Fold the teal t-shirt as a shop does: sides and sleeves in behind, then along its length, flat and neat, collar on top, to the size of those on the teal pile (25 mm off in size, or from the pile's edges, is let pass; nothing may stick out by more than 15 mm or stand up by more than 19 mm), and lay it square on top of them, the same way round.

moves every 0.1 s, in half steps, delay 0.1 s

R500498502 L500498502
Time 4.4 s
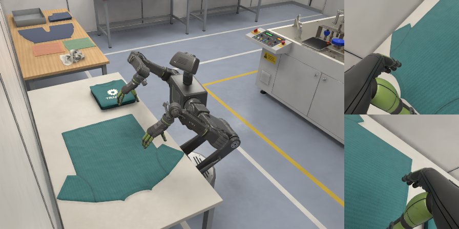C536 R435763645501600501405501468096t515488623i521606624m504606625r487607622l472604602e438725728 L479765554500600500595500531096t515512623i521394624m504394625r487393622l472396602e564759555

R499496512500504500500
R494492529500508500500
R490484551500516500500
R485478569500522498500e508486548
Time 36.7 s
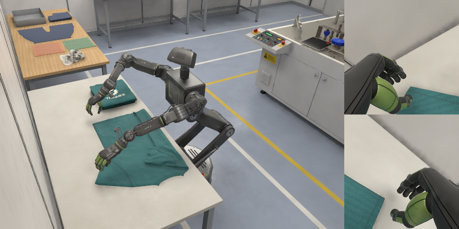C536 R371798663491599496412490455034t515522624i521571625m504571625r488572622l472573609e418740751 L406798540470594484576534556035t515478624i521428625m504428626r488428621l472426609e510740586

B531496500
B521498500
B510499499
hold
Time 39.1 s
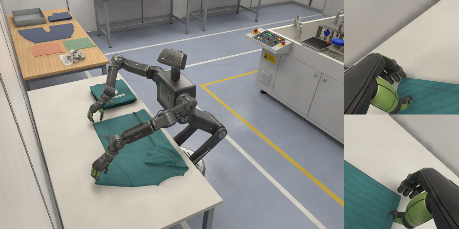C536 R376809659497600498411497454038t515520624i521573625m504573625r488574622l472576609e404742747 L406809535497600499584503555038t515480624i521427625m504427625r488426621l472424609e496744579

hold
R500516500502498500500 L502514502e492502505
R502530500 L502530500e486504507
R502522500 L500522500e486502507
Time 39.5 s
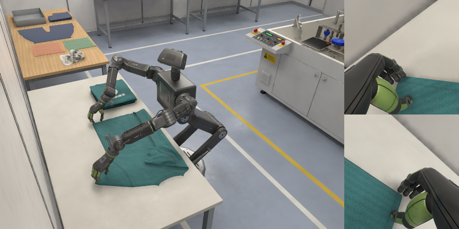C536 R377812659498600499412497453038t515520624i521573625m504573625r488574622l472576609e404742747 L407812535497600499584503555038t515480624i521427625m504427625r488426621l472424609e496744579

R500504502 Le492498505
L502494504498498500500
hold
L500496502500500500500
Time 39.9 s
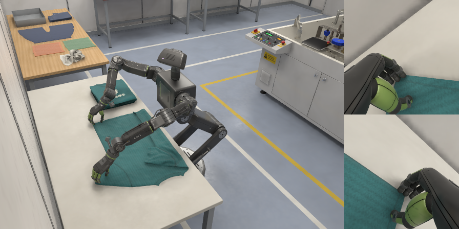C536 R377814659498600499412497453038t515520624i521573625m504573625r488574622l472576609e403743746 L407814534497600498583503555038t515480624i521427625m504427625r488426621l472424609e494743580

L500498502
hold
hold
R502500502 L502498502
R502504502 L502502502
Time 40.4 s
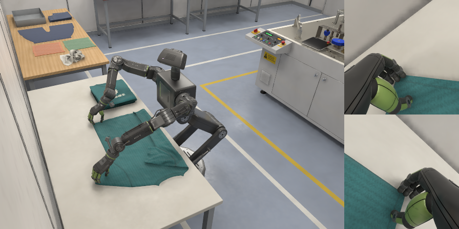C536 R377814659498600499412497453038t515520624i521573625m504573625r488574622l472576609e403743746 L407814534497600498583503555038t515480624i521427625m504427625r488426621l472424609e494743580

R500506502 L500504502
R500504502 L500504502
R500504502 L500504504
R500504502 L500504504
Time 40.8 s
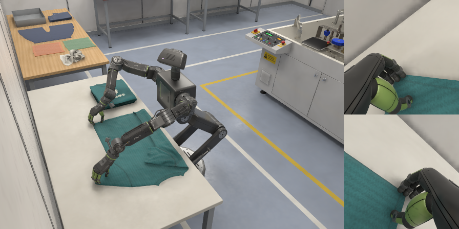C536 R377815659498600499412497453038t515520624i521573625m504573625r488574622l472576609e403744746 L407815534497600498583503555038t515480624i521427625m504427625r488426621l472424609e494744580

R500506502 L500504502
L500504502
L500506502
hold
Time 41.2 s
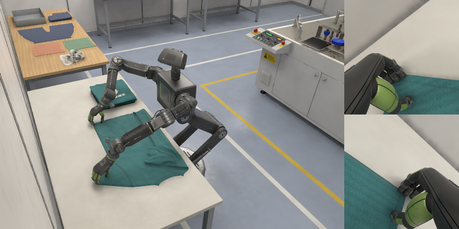C536 R377815659498600499412497453038t515520624i521573625m504573625r488574622l472576609e403744746 L407816534497600498583503555038t515480624i521427625m504427625r488426621l472424609e494744580

hold
Le489490511
Rt500505500i500496500m500495500r500495500l500495500 Lt500495501i500505500m500505500r500505500l500506500
L502506502
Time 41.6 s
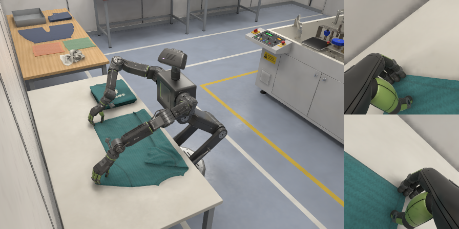C536 R377815659498600499412497453038t515520624i521573625m504573625r488574622l472576609e403745746 L407816534497600499583503555038t515480624i521427625m504427625r488426621l472424609e493744581

Ri500496500m500495500r500495500l500495500 Lt501495500i500505500m500505500r500505500l500505500
Rt500504500i500496500m500495500r500495500l500495500 L502508502t501493500i500505500m500505500r500505500l500505500
Rt500504500i500496500m500495500r500495500l500495500 Li500505500m500505500r500505500l500505500
Rt500504500i500496500m500495500r500495500l500495500 Lt501494500i500505500m500506500r500505500l500505500
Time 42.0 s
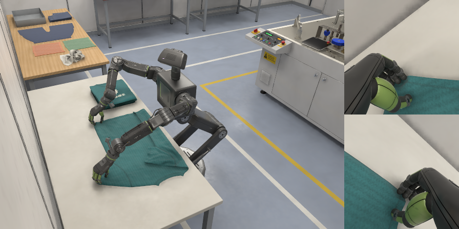C536 R377815659498600499412498453029t515523624i521568625m504567625r488567622l472569609e403745746 L407816534497600498583503555029t514476625i521433625m504433626r488432621l472431609e492743581

Rt500505500i500495500m500495500r500495500l500495500 Lt501493500i500505500m500506500r500505500l500505500
Rt500505500m500495500r500495500l501495500 Lt501493500i500505500m500506500r500505500l500505500
Rt500505500i500495500m500495500r500495500l501495500 L502506500t501493500i500506500m500506500r500505500l500505500
Rt500505500i500495500m500495500r500495500l500495500 Lt500492499i500506500m500506500r500505500l500505500
